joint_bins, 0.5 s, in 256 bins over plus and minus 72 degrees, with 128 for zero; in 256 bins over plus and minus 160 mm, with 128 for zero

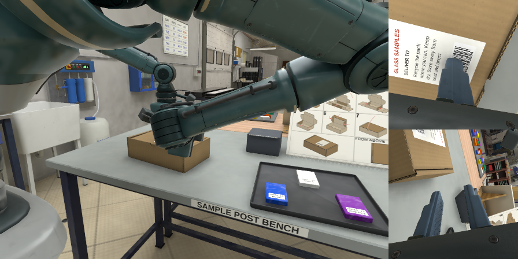R joints 69 50 -125 137 -35 -78 26, 395 -128 1002, 92 27 -29, 32 -4 95, 29. L joints 94 7 -118 78 99 -63 -27, 489 9 947, 3 0 -100, -100 9 -3, 0. Torso joints 495. Base. Camera -108 -389 1157, 87 43 -25, 45 -89 0

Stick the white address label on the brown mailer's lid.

128 128 128 128 128 128 128 67 126 128 127 129 126 130 130 0 128 128 128 128
